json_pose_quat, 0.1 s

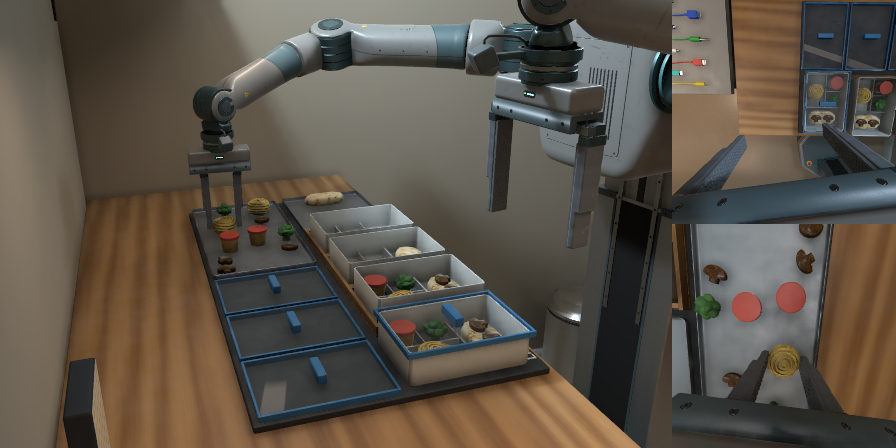R 722 -423 886, 0 0 -100, 97 -24 0, 52. L 552 348 1115, 0 0 -100, 0 -100 0, 128. Base. Camera 1098 928 1399, -40 -84 -35, -90 44 -2
{"right": {"position": [0.722, -0.423, 0.886], "rotation": [0.001, 0.786, 0.618, -0.002], "gripper": 0.052}, "left": {"position": [0.552, 0.348, 1.115], "rotation": [0.001, 1.000, 0.001, -0.001], "gripper": 0.128}, "base": [0.000, 0.000, 0.000]}

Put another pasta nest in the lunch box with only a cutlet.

{"right": {"position": [0.710, -0.399, 0.917], "rotation": [0.001, 0.786, 0.618, -0.001], "gripper": 0.051}}
